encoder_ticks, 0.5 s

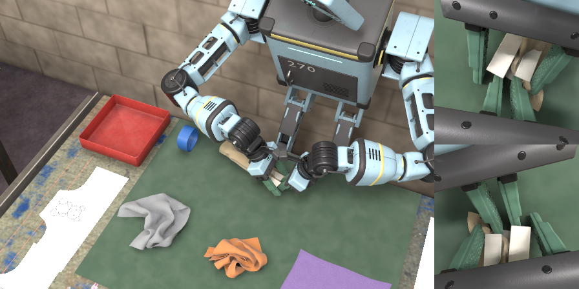R joints 93 25 -73 101 81 -66 -20, 477 31 870, -1 58 -82, 100 0 -2, 62. L joints 92 34 -70 106 84 -73 -24, 478 40 872, -1 -51 -86, -100 0 1, 12. Torso joints 393. Base. Camera 1405 322 2158, -58 -31 -75, -44 90 -3
3105,2336,1218,3203,2974,1292,1819,62,3094,2431,1256,3252,2999,1220,1772,12,393,0,0,2048

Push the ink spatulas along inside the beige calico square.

3124,2339,1213,3210,2986,1291,1832,62,3101,2448,1261,3261,3009,1204,1769,12,393,0,0,2048
